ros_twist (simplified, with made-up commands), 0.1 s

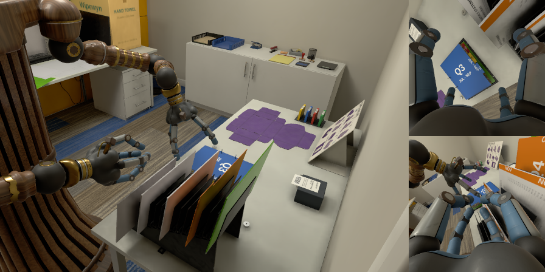R 559 -8 344, 39 89 -21, 24 -32 -92, 28, tips 0 -24 178, 24 0 179, 0 24 179, -24 0 179. L 634 260 248, 46 -9 -88, -19 -98 0, 195, tips 0 109 179, 110 0 179, 0 -110 179, -110 0 179. Base. Camera 988 -654 896, -27 81 -53, 93 35 6

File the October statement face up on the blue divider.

right_twist: {linear: {x: -0.002, y: -0.228, z: -0.010}, angular: {x: -0.31, y: -0.31, z: 0.49}}
right_gripper: {position: 0.028}
right_thumb: {thumb_x: 0.000, thumb_y: 0.000, thumb_z: 0.000}
right_index: {index_x: 0.000, index_y: 0.000, index_z: 0.000}
right_middle: {middle_x: 0.000, middle_y: 0.000, middle_z: 0.000}
right_ring: {ring_x: 0.000, ring_y: 0.000, ring_z: 0.000}
left_twist: {linear: {x: -0.011, y: -0.046, z: 0.001}, angular: {x: 0.00, y: 0.00, z: 0.00}}
left_gripper: {position: 0.195}
left_thumb: {thumb_x: 0.000, thumb_y: 0.000, thumb_z: 0.000}
left_index: {index_x: 0.000, index_y: 0.000, index_z: 0.000}
left_middle: {middle_x: 0.000, middle_y: 0.000, middle_z: 0.000}
left_ring: {ring_x: 0.000, ring_y: 0.000, ring_z: 0.000}
cmd_vel: {linear: {x: 0.000, y: 0.000}, angular: {z: 0.00}}
